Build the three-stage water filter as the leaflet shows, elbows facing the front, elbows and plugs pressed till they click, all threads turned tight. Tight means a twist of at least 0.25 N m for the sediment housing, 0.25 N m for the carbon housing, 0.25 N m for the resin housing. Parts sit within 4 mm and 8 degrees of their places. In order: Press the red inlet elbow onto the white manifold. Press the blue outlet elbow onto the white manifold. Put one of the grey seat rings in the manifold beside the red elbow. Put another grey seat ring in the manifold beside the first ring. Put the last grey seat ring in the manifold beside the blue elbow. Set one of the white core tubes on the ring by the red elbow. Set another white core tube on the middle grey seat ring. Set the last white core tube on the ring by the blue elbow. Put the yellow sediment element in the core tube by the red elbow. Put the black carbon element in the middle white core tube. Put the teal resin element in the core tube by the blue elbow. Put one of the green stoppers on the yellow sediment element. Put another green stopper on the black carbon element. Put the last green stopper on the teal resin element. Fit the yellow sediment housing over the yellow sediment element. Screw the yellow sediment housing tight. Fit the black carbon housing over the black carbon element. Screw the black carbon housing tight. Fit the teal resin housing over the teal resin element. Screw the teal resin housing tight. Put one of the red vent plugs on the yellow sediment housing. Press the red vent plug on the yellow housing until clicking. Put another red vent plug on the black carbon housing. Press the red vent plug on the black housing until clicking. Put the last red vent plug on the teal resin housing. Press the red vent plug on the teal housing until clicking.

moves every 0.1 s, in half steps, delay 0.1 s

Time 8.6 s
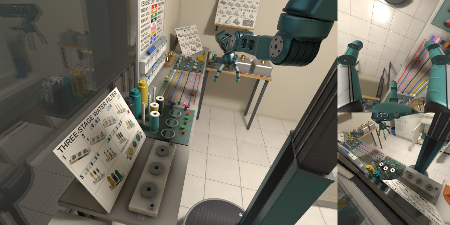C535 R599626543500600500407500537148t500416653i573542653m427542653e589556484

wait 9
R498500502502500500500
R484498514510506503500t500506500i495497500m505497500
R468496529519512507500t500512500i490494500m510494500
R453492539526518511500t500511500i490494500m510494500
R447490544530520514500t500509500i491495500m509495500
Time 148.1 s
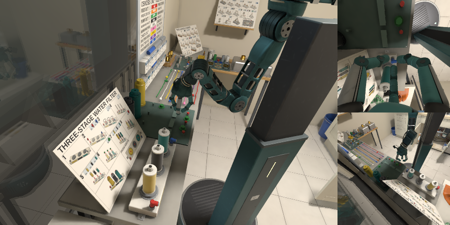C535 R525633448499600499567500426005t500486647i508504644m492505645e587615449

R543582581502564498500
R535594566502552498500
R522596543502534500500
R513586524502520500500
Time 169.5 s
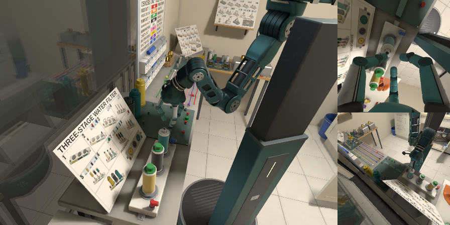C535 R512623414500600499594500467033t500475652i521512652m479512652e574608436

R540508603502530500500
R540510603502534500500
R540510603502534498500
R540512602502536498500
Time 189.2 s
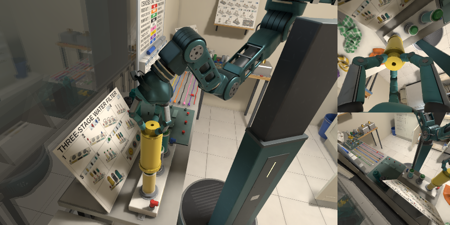C535 R496592362497600497597504525033t500476650i522512651m478513651e553575404

R502566500i464483475m537480472
R500578500i464483475m537480472
R500584500i464483475m536480472
R500586502i464483475m536481472
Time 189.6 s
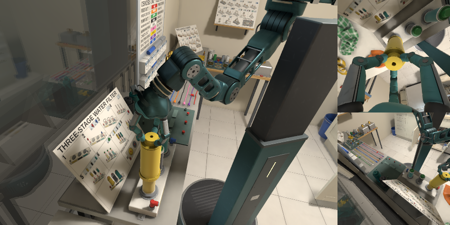C535 R496604362497600497597503525033t500476650i522513651m478513651e556581407

R502576502i464483476m536481473
R502562500i464483476m536481473
R500542500i464483476m536481473
R500528500500500500500t500524488i464484476m536481473
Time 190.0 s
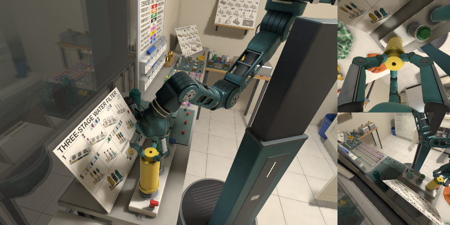C535 R496620362497600497597503525033t500476650i522513651m478513651e560587410

R500516500i464484476m536481473
R502514500i464484476m536481473
R502512502i464484476m536481473
Ri464484476m536481473
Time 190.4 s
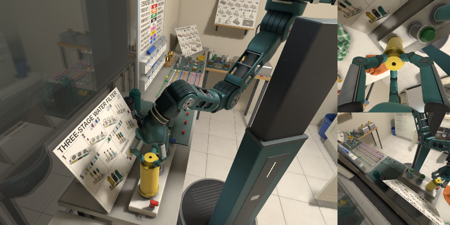C535 R496625362497600497597503525033t500476650i522512651m478513651e561588411

R498504502i464484476m536481473
Ri464484476m536481473
Ri464484476m536481473
R500504502502506498500t500523489i465485477m535482475
R500504500505514495500t500522489i466485478m534482475
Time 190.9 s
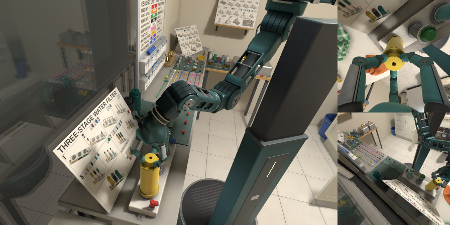C535 R496625362497600497597504525033t500476650i522512651m478513651e561588411

R500504500505536493500i466485479m534482476
R500504500503562495500t500521490i466485479m534482476
R500502500502582498500i466486479m533483477
R500502500502590498500i466486479m533483477
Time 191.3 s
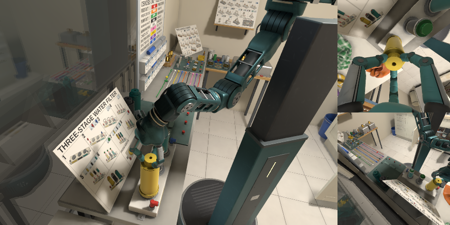C535 R496625362500600499600500501033t500476650i522513651m478513651e559584408

R500502500502592498500t500511496i482492492m519490491
R500502500502590500500t500501500i499500500m501500500
R500500500502570500500t500499500i501500500m499500500
Rt500498500i501500500m499501500
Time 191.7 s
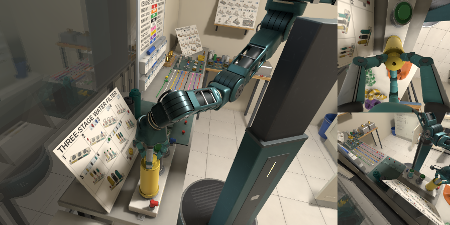C535 R496625362500600500582500442035t500476651i523513652m477513651e556572400

R500500500500488498500t500498500i501500500m499501500
R500500500500442498500t500498500i501501500m498501500
R500498502500410500500t500498500i501501499
R500498502500392500500
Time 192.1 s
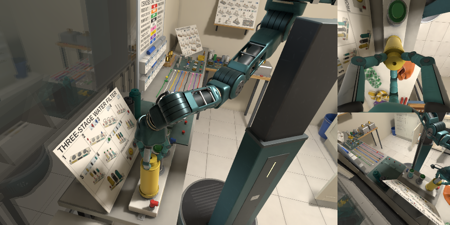C535 R496625362500600500583500444040t500473651i525514652m475514652e556572400

R500498502498386500500t500497502i498499501m501499501
R500500502500384500500t500497501i498499501m503499501
R500500502500394502500t500497501
R498500500500436502500t500501500m501499500
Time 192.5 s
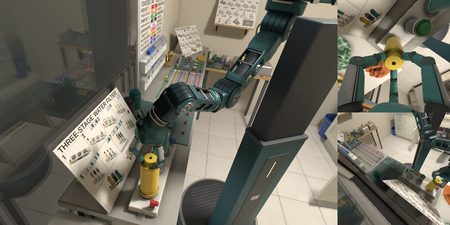C535 R497625362501600500598499519042t500470652i525514652m475514652e559585409

R498500500498490500500t500514496i485492493m515491493
R500500502500552498500t500524490i473484484m528484484
R500500502500594498500t500527487i467481478m534480477
R500500500500614500500t500522489i472484482m530483481
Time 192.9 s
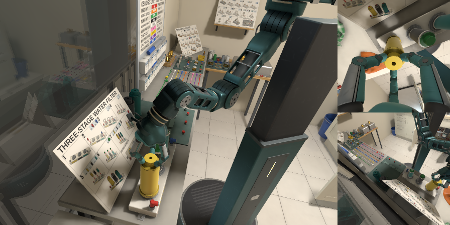C535 R496625362500600500595500532035t500474651i521512651m477513652e559587411

R500498500500616502500t500515493i479488489m522487488
R500498500502606502500t500504499i494496498m507496498
R500498500500594500500t500499500i501500500m499500500
R500498500500570500500t500498500m499501500
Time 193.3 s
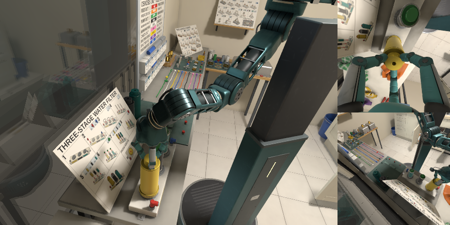C535 R496625362500600500590500456034t500475651i522512651m477513652e557576402

Rt500498500i501501500m498501500
R500500500500488500500t500498500i501501500m498501500
R500500500500442500500t500497500i502501500m498501500
R502500500500410500500t500499500
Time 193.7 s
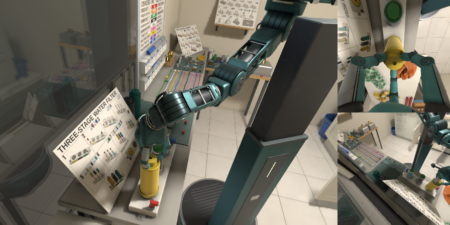C535 R496625362500600500575500434040t500472651i524514652m475515652e555568399

R502500502500392500500
R500502502500386500500t500501501i498499501m503498500
R498502502498382500500t500502501i497498501m504498500
R498500500498394500500
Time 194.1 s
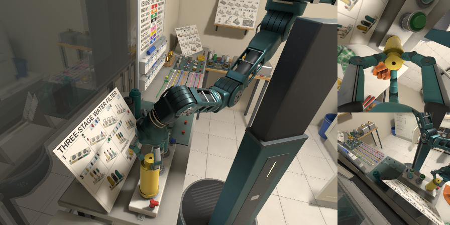C535 R496625362501600501600499498042t500471651i525515652m474515652e559583407

R498498502498436502500t500499501i499500500m501500500
R498500502500490502500t500510496i486492493m515492493
R500502502500552500500t500520491i474485485m526485485
R500500500500594498500t500524488i469482480m532482480
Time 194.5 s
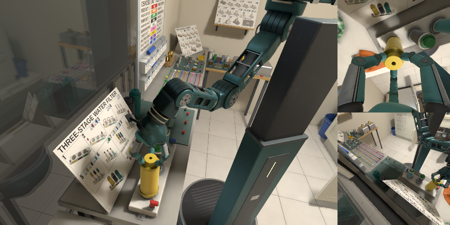C535 R496625362500600500590500543037t500473652i523513652m476514652e559588412

R500500498500614500500t500516493i477487487m524486487
R500498498502616500500t500512495i483490491m518489491
R498498498502606502500t500503499i495497498m505497498
R498498498500596500500t500499500i501500500m499500500
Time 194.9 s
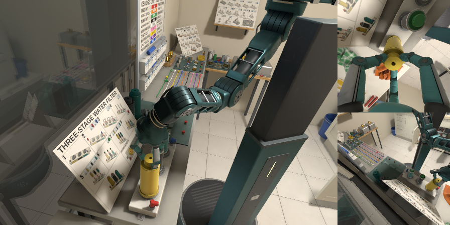C535 R497625362500600500596500473034t500475651i521512651m477513651e558580404

R498498500500572500500t500498500i501500500m499501500
R498498500500534500500t500498500i501501500m498501500
R498500500502488500500t500498500i501501500m498501500
R500502500500442500500t500498500i501501499m498501500
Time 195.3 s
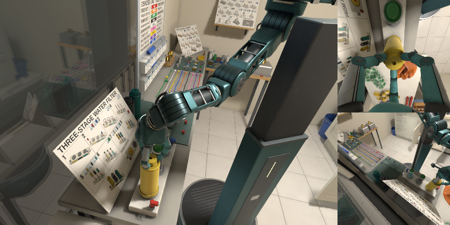C535 R496625362500600500572500431039t500473651i524514652m475514652e554567398

R502502502500410500500
R503500504500392500500t500499500
R500500502500384500500t500500502i499499501m502499501
R498500502500382500500t500502501i498499501m503498500
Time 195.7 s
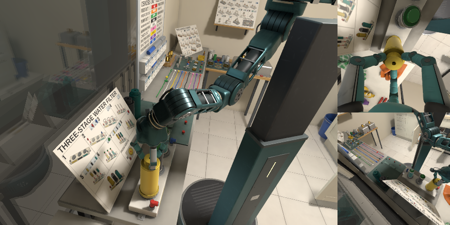C535 R496625362500600500597500478043t500471651i525515651m473515652e559580405

R498500500500394500500t500503501m504498500
R498500500500438500500t500501500m502499500
R500500500500492500500t500510496i488493495m513493495
R502502502500550500500t500519491i477487487m524486487
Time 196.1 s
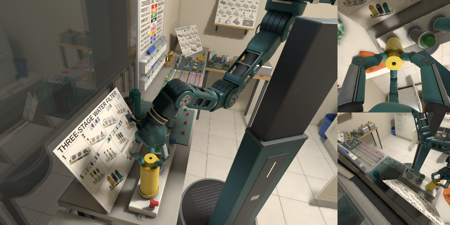C535 R496625362500600500590500544039t500472653i524514652m475514653e559587412

R502500502500594500500t500516493i481489490m521488489
R502500500500614500500t500517493i481489490m522487489
R502500500500616500500t500513495i485491493m517490492
R500498500502604502500t500504498i495497498m505497498
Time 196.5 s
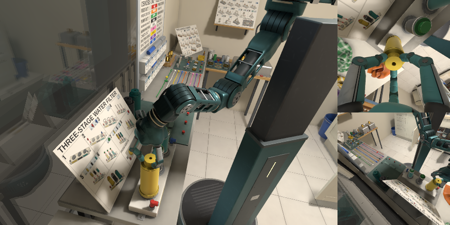C535 R496625362501600500600499493034t500475651i521512651m477513652e559583407

R500498498502592502500t500499500i501500500m499500500
R500498498502572502500t500498500i501501500m499501500
Rt500498500i501501500m498501500
R500500500500492500500t500498500i501501500m498501500
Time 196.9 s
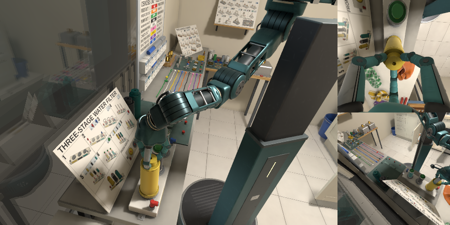C535 R496625362500600500575500434038t500473652i523513651m476514652e555568399

R500500500500444498500t500497500i502501500m498501500
R500500502500412498500t500498500i501501499m498501500
R500500502500394500500
R500502502500386500500t500501501i499500501m502499501
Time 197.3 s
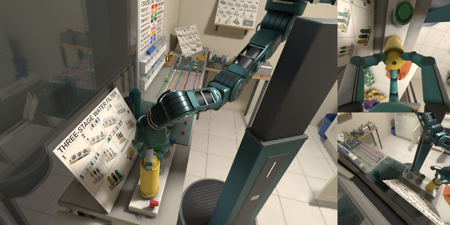C535 R496625362501600500591499458043t500470652i525514651m474515652e557576402

R500500502500384500500t500503501m503498501
R500500502498390500500
R498500502498432502500m501499499
R498502502500484502500t500508497i490494496m511493495
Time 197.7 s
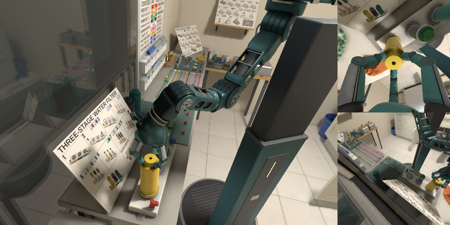C535 R496625362500600500594499535040t500472653i525514652m475514653e559587411

R500500502500546500500t500518492i478487488m524486487
R502500500500592498500i479488489
R500500500500614500500t500517493m524486488
R500498500500616500500t500514494i484491492m519489491
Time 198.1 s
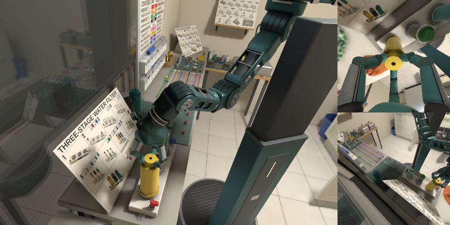C535 R496626362500600500599500515034t500475651i521512651m477513652e559586409

R498498500500606500500t500504499i494497498m507496498
R498498500502592500500t500499500i501500500m499500500
R498498500502576500500t500498500m499501500
R498500500500546500500t500498500i501501500m499501500
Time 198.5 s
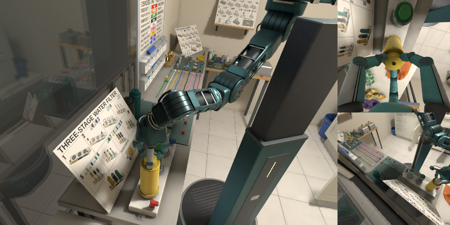C535 R496626362500600500583500445036t500474652i522513651m476514652e556573400

Rt500498500i501501500m498501500
Rt500497500i502501499m497501499
hold
Rm499501500
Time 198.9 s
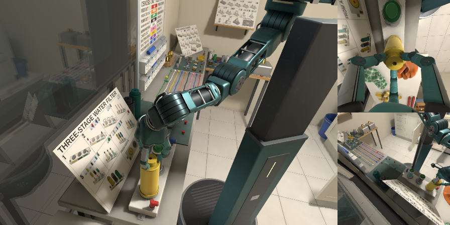C535 R496626362500600500570500429041t500472652i524514652m474515652e554566398

Rt500499500i502501500
R502500498t500498500i502501501
R502500498t500498501i502501502m499500501
Ri502501501m499500500
Rt500499501i501501501
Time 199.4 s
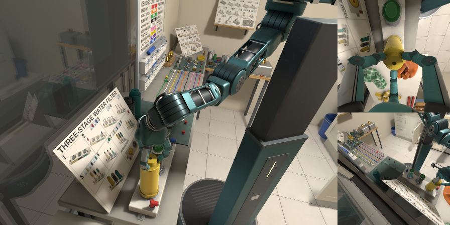C535 R496626362500600500570500429047t500468652i527516652m472516652e554566398

Rt500499500
hold
R500500500500496500500
R500500500500492500500
R500500500500466500500
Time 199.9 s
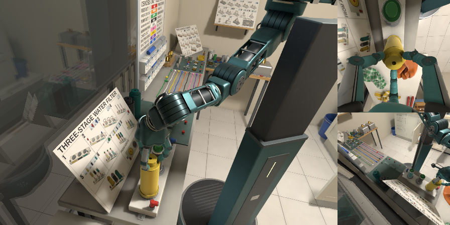C535 R496626362500600500572500430049t500467652i528516653m472516652e554566398

R500500500500432500500
R502502502500406500500
R502500502500394500500
R500500502500386500500t500504500i496498500m503498500
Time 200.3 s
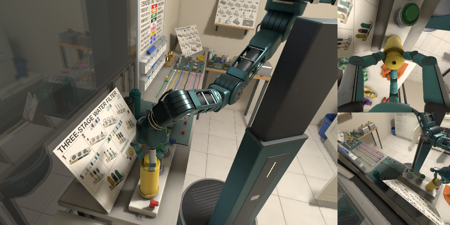C535 R496626361501600500596499473049t500467652i528516653m472516652e558577403

R498500502500384502500t500505500m504498500
R498500502500402502500t500505500i496497500
R498500502500446502500t500505500i496498500m504498500
R500498500500502500500t500502499i496498499m503498499
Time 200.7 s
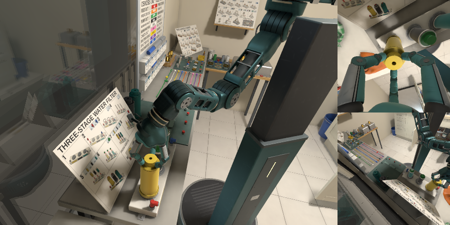C535 R496626362500600501590500543041t500472652i525514653m475514652e559587411

R502500500500562498500t500512495i484491493m515491493
R502500500500600498500t500521490i473484484m527484485
R502500498500616500500t500526487i467481478m532481479
R502500498500614502500t500516493i479488489m520488490
